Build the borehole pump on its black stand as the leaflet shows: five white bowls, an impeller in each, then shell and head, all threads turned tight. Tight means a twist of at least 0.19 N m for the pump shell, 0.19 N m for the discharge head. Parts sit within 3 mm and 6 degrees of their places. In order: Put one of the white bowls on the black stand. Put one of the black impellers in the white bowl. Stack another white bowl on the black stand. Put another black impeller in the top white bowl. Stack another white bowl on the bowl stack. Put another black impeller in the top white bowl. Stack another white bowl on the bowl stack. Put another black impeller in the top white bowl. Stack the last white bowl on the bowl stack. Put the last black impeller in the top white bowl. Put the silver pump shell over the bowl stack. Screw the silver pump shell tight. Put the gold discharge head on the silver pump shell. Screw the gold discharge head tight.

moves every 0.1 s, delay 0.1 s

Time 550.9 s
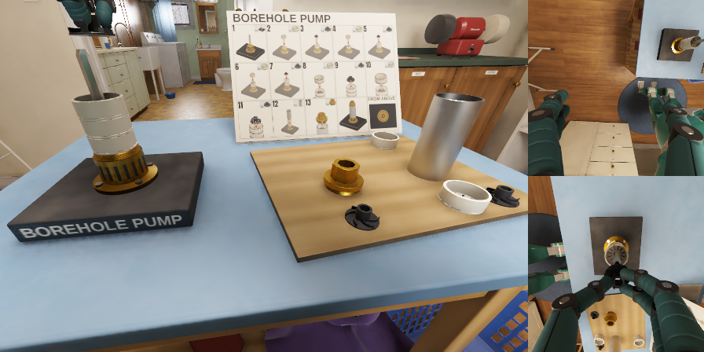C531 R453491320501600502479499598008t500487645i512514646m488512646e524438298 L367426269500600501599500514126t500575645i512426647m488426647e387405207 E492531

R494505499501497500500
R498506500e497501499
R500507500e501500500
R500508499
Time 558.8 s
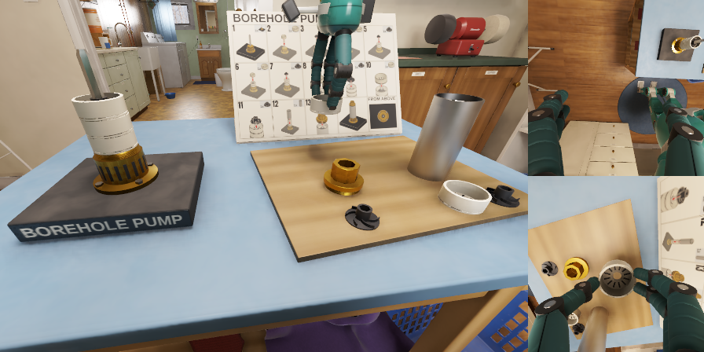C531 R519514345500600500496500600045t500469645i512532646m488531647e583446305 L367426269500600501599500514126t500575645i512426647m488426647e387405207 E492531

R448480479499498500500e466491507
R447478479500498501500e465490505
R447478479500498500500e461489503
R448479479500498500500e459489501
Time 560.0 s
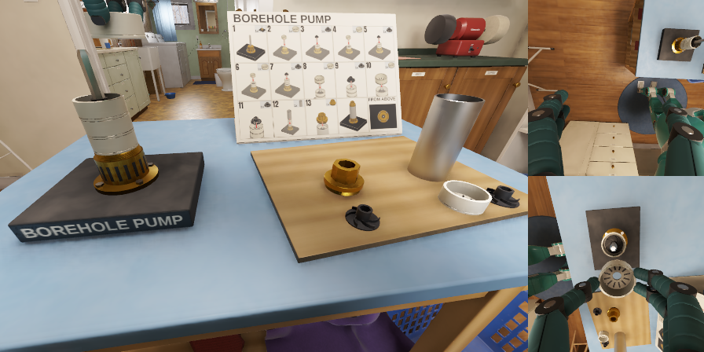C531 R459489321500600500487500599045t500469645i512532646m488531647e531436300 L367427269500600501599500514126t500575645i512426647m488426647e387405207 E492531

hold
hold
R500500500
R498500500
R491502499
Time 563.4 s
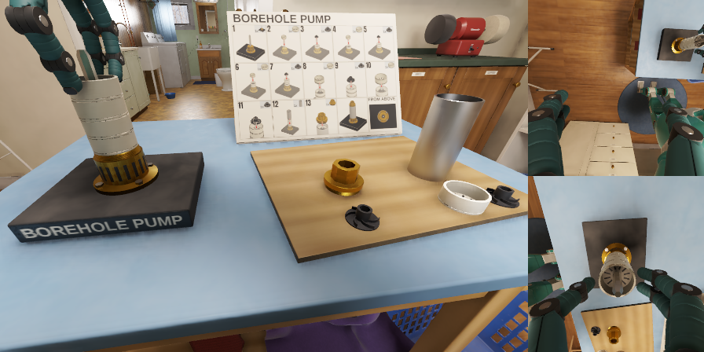C531 R452503320501600501487499599058t500462645i512537646m488537647e523444299 L367427269500600501599500514126t500575645i512426647m488426647e387405207 E492531

R527485495500496500500
R547494492499492500500e552487517
R558508490499488500500e561493517
R559518489499484500500e560501513
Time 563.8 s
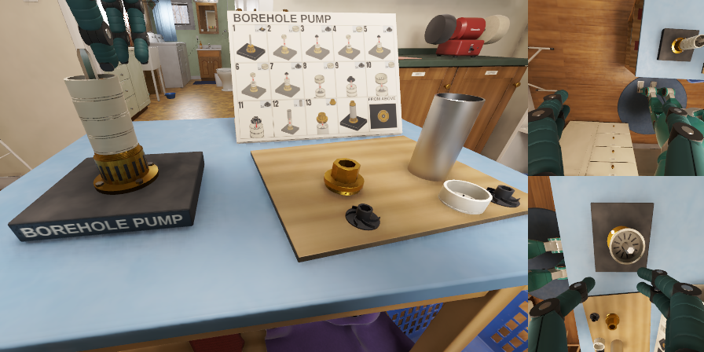C531 R472502316500600501473499596058t500462645i512537646m488537647e542438305 L367426269500600501599500514126t500575645i512426647m488426647e387405208 E492531

R559522489499482500500
R558524489500482500500
R559526489500481500500
R558525489499480499500
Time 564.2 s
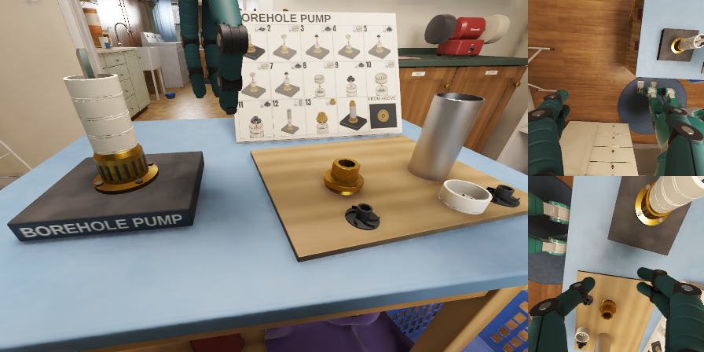C531 R498513311500600501446499584058t500462645i512537646m488537647e569443307 L367426269500600501599500514126t500575645i512426647m488426647e387405207 E492531

R558525489499480499500e554508490
R557525489499481500500e552508486
R555524490500482500500e552507482
R553523490500483500500t500504500i500496500m500496500
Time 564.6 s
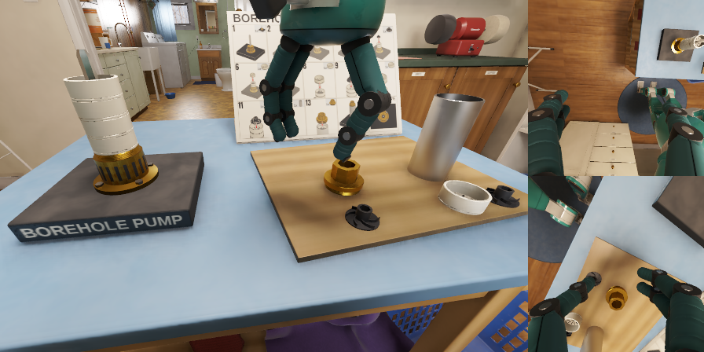C531 R523524307499600501424499565058t500462645i512537646m488537647e593447301 L367426269500600501599500514126t500575645i512426647m488426647e387405208 E492531

R540516493500485500500t500512500i500488500m500488500
R526512494499488499500t500512500m500488500
R513505497500493499500t500512500i500488500m500488500
Rt500503499i500498499m500497499
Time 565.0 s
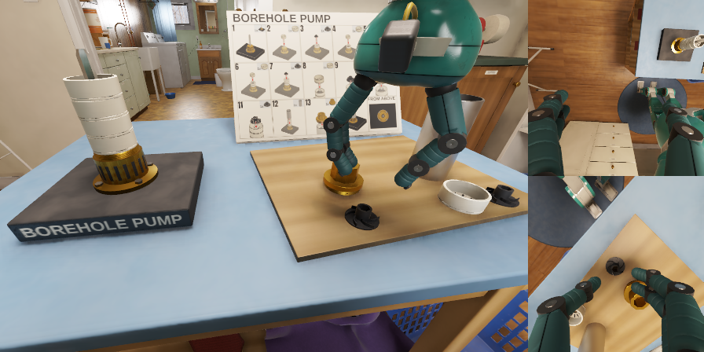C531 R533528305500600500415500553036t500473646i512527646m488526647e604449295 L367426269500600501599500514126t500575645i512426647m488426647e387405207 E492531

Rt500507498i500495499m500495498
Rt500501500i500499500m500499500
R500500501t500505500i500496500m500496500
Rt500507498i500494499m500494499
R500503500t500502501i500496501m500497501
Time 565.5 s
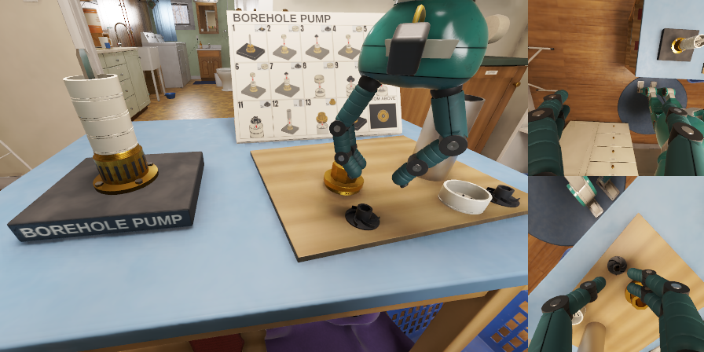C531 R534528305500600500415500553025t500479645i512522646m488521646e604449295 L367426269500600501599500514126t500575645i512426647m488426647e387405207 E492531

R500509500499499500500t500501500i500499500m500499500
R500518500t500498502i500500501m500500501
R500526499
R500526499
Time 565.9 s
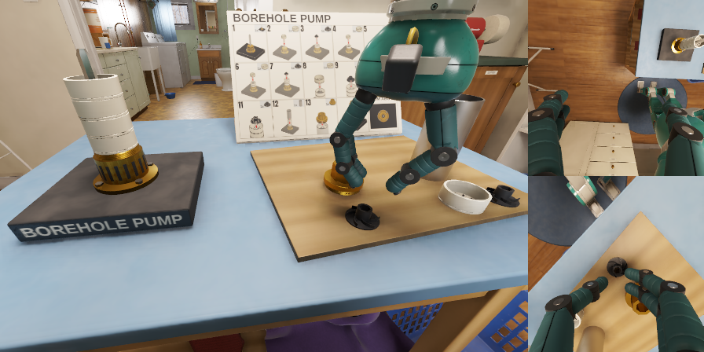C531 R534534305500600499415500552023t500480645i512520646m488520646e603453296 L367426269500600501599500514126t500575645i512426647m488426647e387405207 E492531

R500520500
R500512500t500506500i500495500m500495500
hold
Rt500506500i500495500m500495500
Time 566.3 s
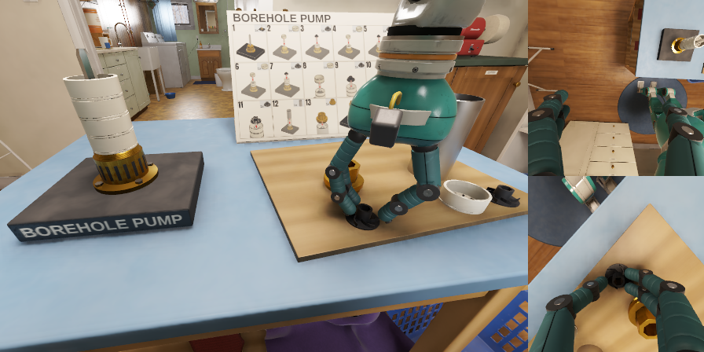C531 R534542305500600499415500553016t500483646i512517647m488517647e603456297 L367426269500600501599500514126t500575645i512426647m488426647e387405207 E492531

Rt500504500i500495500m500495500
Rt500501500i500499500m500499500
Rt500505498i500497499m500497499
Rt500508496i500495498m500495498
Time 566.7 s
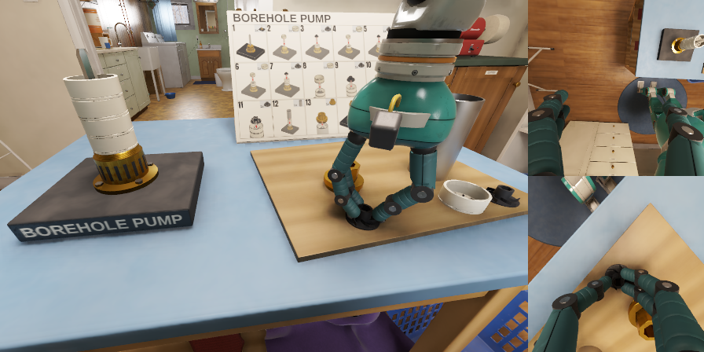C531 R534542305500600500415500552012t500486646i512514647m488514647e603456297 L367426269500600501599500514126t500575645i512426647m488426647e387405207 E492531

Rt500510495i500494497m500493497
Rt500509496
Rt500509497i500493498m500492497
Ri500493498
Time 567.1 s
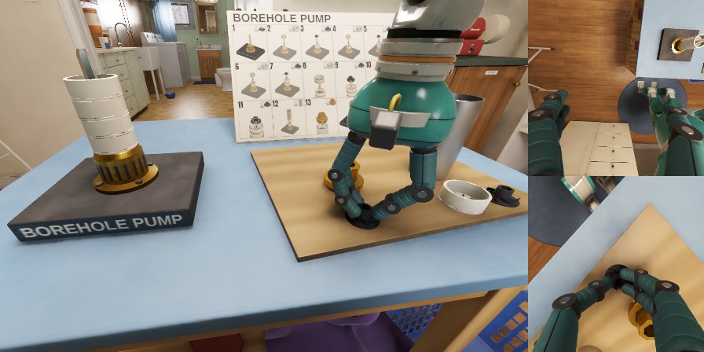C531 R534541305500600500415500552009t500488645i512514646m488514646e603456297 L367426269500600501599500514126t500575645i512426647m488426647e387405207 E492531

Rm500492497
Rt500509496
R498495501t500510496m500491497
R495486501e497490501
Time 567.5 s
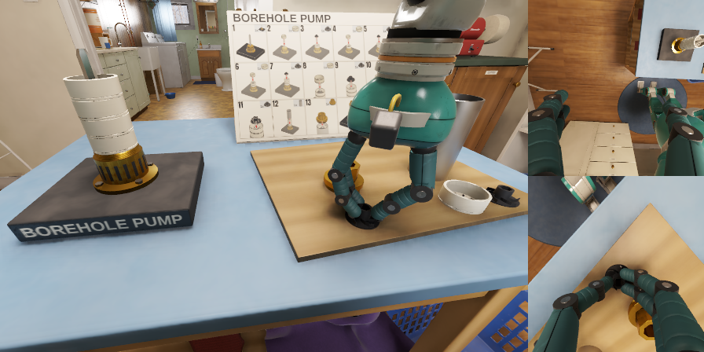C531 R533541305500600500415500553009t500488645i512514646m488514646e603456297 L367426269500600501599500514126t500575645i512426647m488426647e387405207 E492531

R484475504500502500500e488485506
R468467507500506500500
R456464510500510500500
R450464511500514500500
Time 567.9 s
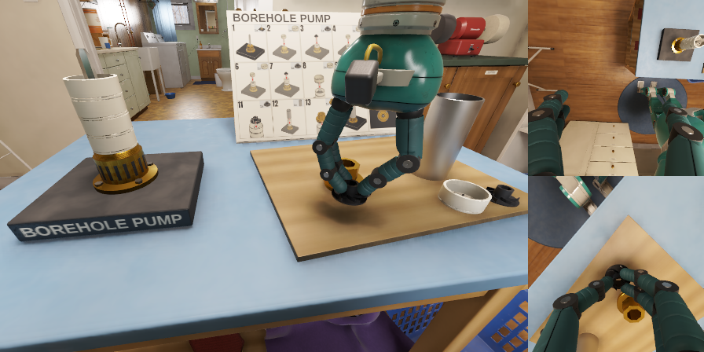C531 R523529307500600500418500558009t500488645i512514646m488514646e593450302 L367426269500600501599500514126t500575645i512426647m488426647e387405208 E492531

R447467511500517499500
R446469512500518500500e448485512
R445469512500519500500e447485508
R446469512500520500500e448486504
